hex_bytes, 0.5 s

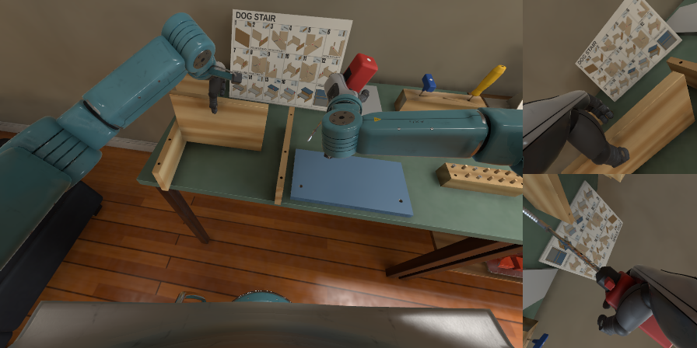R 236 315 469, 78 26 57, -52 -24 82, 0, tips 10 24 123, 20 40 108, 6 30 86. L -122 374 500, -11 99 2, -9 1 -100, 59, tips 15 -10 124, 21 -84 125, 4 -83 125. Base. Camera 1366, 0 83 56, 100 0 0

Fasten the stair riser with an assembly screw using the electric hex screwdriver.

800800800800800800FFF80080080080080080080080080085680AB1880B7FD7FE63B800800800800800800800800800800800800
